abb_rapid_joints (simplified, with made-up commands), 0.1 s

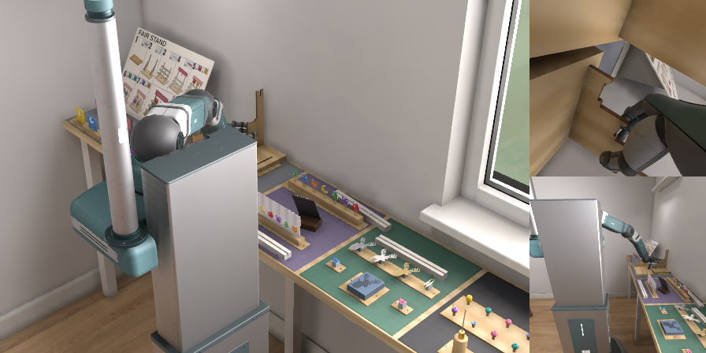R joints 53 99 44 -41 -81, 511 -658 913, -2 -97 -26, 100 -2 0, 29, tips 15 25 124, 21 68 125, 4 69 126. Torso joints 850. Base. Camera -1272 880 2245, 63 -56 -54, -67 -74 -1
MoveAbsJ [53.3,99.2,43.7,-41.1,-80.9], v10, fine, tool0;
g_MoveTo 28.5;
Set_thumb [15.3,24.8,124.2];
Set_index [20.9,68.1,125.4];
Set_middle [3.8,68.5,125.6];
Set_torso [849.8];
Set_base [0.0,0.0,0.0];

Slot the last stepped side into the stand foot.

MoveAbsJ [53.3,99.1,43.8,-41.1,-80.9], v10, fine, tool0;
g_MoveTo 19.0;
Set_thumb [15.3,29.8,124.2];
Set_index [20.9,63.9,125.3];
Set_middle [3.8,62.5,125.6];
